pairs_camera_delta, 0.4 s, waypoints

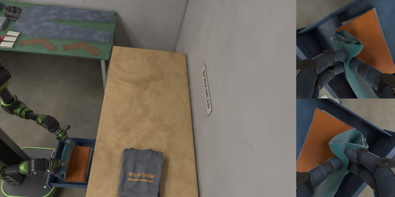R -607 496 1512, 4 57 82, -84 47 -28, 2, tips 0 -13 144, 12 6 146, -12 6 145. L -602 322 1630, 4 57 82, 81 46 -36, 1, tips 0 12 145, 12 -6 146, -12 -5 146. Base. Camera 2432, 10 -56 -82

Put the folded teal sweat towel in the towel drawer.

R: position x=+56 y=+55 z=+76 rotation rx=+0.3 ry=-0.5 rz=+2.5 grip=-2 thumb thumb_x=+0 thumb_y=+25 thumb_z=-14 index index_x=+0 index_y=-20 index_z=-11 middle middle_x=+0 middle_y=-19 middle_z=-10 | L: position x=+57 y=+54 z=+76 rotation rx=+0.1 ry=-2.6 rz=-0.2 grip=-1 thumb thumb_x=+0 thumb_y=-28 thumb_z=-15 index index_x=+0 index_y=+19 index_z=-10 middle middle_x=+0 middle_y=+21 middle_z=-12 | base forward=+0 left=+0 turn_left=+0.0
